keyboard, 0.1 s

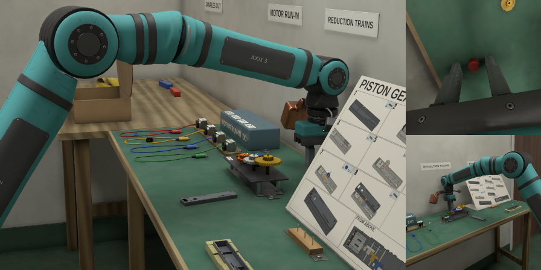R 265 420 1323, 0 100 0, -96 0 -27, 34. Base. Camera 439, 0 24 97, 100 0 0

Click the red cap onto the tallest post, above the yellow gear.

-
